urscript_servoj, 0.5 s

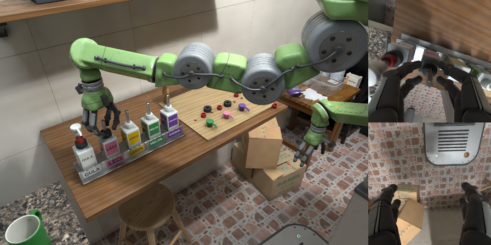R joints -3 -51 48 72 156 82 70, 252 -187 713, 0 0 -100, 0 100 0, 126, tips 18 -74 147, 18 74 147, -18 74 147, -18 -74 147. L joints 46 52 34 13 137 123 -157, 508 634 1064, 0 0 -100, 37 -93 0, 31, tips 19 24 146, 18 -23 146, -18 -24 146, -18 24 147. Torso joints 795. Base. Camera -244 773 1584, 70 -41 -58, -53 -85 -3
servoj([-0.0555, -0.8852, 0.8362, 1.2608, 2.7301, 1.4358, 1.2144]) # right
rq_move(0) # right
set_thumb([0.018, -0.074, 0.147]) # right
set_index([0.018, 0.074, 0.147]) # right
set_middle([-0.018, 0.074, 0.147]) # right
set_ring([-0.018, -0.074, 0.147]) # right
servoj([0.7945, 0.9108, 0.5958, 0.2262, 2.3921, 2.1529, -2.7398]) # left
rq_move(193) # left
set_thumb([0.019, 0.024, 0.146]) # left
set_index([0.018, -0.023, 0.146]) # left
set_middle([-0.018, -0.024, 0.146]) # left
set_ring([-0.018, 0.024, 0.147]) # left
set_torso([0.795])
set_base([0.000, 0.000, 0.0000])

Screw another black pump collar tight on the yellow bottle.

servoj([-0.0534, -0.8909, 0.8495, 1.2486, 2.7327, 1.4301, 1.2142]) # right
servoj([0.7605, 0.8569, 0.7961, 0.2482, 2.2012, 2.4396, -2.7668]) # left
rq_move(187) # left
set_thumb([0.018, 0.024, 0.147]) # left
set_index([0.018, -0.025, 0.146]) # left
set_middle([-0.018, -0.025, 0.147]) # left
set_ring([-0.018, 0.025, 0.147]) # left
set_base([0.000, 0.000, -0.0002])
